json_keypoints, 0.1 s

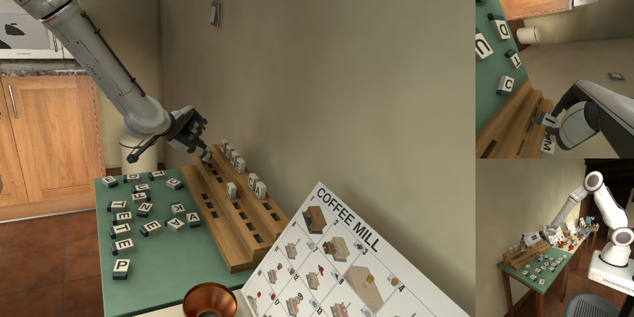R 721 187 138, 77 -2 -64, 9 99 8, 12, tips 21 43 176, 22 90 178, 10 64 89, -15 60 80, -31 59 73. Base. Camera 424 -747 620, 36 81 -46, 93 -36 8
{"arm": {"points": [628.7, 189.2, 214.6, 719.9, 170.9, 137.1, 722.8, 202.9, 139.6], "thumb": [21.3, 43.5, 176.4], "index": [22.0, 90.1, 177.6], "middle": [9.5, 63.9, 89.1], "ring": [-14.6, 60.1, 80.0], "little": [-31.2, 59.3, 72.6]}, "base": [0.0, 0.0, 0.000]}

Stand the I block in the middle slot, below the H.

{"arm": {"points": [627.0, 238.2, 197.9, 733.7, 229.3, 142.8, 734.1, 249.3, 144.1], "thumb": [22.2, 51.5, 174.6], "index": [22.3, 82.0, 175.5], "middle": [9.5, 63.4, 89.2], "ring": [-14.8, 60.2, 79.8], "little": [-30.3, 58.8, 72.9]}}
